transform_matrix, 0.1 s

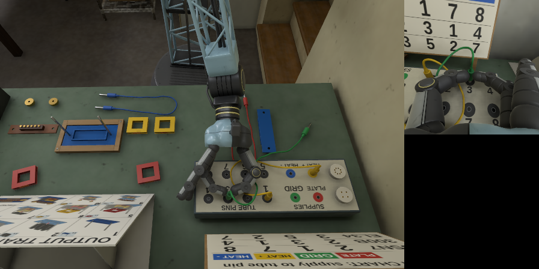R 962 226 93, 94 10 -32, 12 -99 5, 5, tips 0 -17 159, 30 108 171, 0 12 162, -30 94 176. Camera 1130 192 678, -48 -7 -88, -11 99 -2
matrix: 0.314 0.119 0.942 0.962 0.083 -0.992 0.098 0.226 0.946 0.047 -0.322 0.093; gripper: 0.005; thumb: 0.000 -0.017 0.159; index: 0.030 0.108 0.171; middle: 0.000 0.012 0.162; ring: -0.030 0.094 0.176

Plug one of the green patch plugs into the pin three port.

matrix: 0.372 0.114 0.921 0.963 0.095 -0.992 0.084 0.225 0.923 0.056 -0.380 0.091; gripper: 0.000; thumb: 0.000 0.003 0.146; index: 0.030 0.108 0.170; middle: 0.000 -0.017 0.140; ring: -0.030 0.096 0.175
